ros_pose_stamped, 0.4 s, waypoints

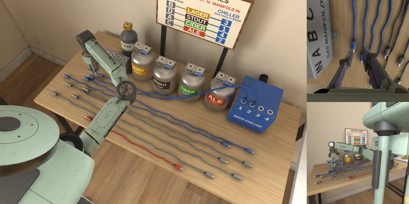R 735 271 855, 1 -1 -100, -99 -11 -1, 28. Base. Camera 96 -431 1950, 47 23 -85, 46 -89 1
pose: {position: {x: 0.7354, y: 0.2711, z: 0.8555}, orientation: {x: 0.744, y: -0.668, z: 0.007, w: 0.002}}
gripper: {position: 0.0280}
base: {forward: 0.0000, left: 0.0000, turn_left: 0.000}

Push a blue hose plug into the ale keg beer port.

pose: {position: {x: 0.7523, y: 0.2476, z: 0.8198}, orientation: {x: 0.720, y: -0.694, z: -0.001, w: 0.001}}
